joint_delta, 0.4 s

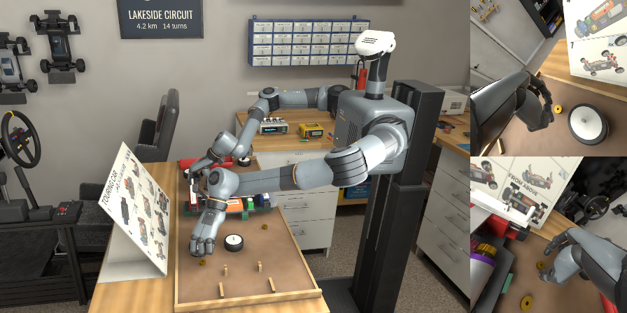R joints 78 43 -91 90 47 -64 92, 681 -73 46, 0 0 -100, 98 -21 0, 18, tips 17 22 124, 26 70 125, 6 44 75, -13 40 67. L joints 76 62 -93 87 57 -77 114, 674 345 54, 0 0 -100, -47 -88 0, 0, tips 17 -39 107, 24 -50 108, 6 -44 69, -13 -41 61. Torso joints 657. Base. Camera 669 1166 737, -10 -91 -41, -99 10 1

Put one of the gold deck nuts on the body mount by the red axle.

R487485483481481514513501t500500500i500500500m500500500r500499500 L498498499499499502501500t501499499i500501500m500500500r500500500 T502 B500500500
